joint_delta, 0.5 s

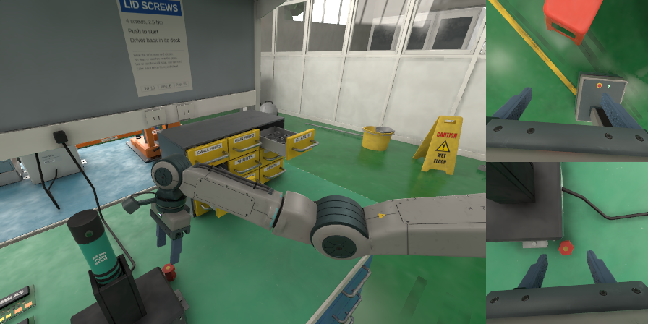R joints 69 13 36 17 -98 -57, 832 -366 91, 16 18 -97, 75 -66 0, 62. L joints -15 145 121 134 -51 23, 450 378 238, 0 0 -100, 0 -100 0, 110. Torso joints 624. Camera 601 12 531, 9 -89 -45, -100 -9 -2

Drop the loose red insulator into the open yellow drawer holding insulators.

R501500498499500500500 L500501500500500500500 T497
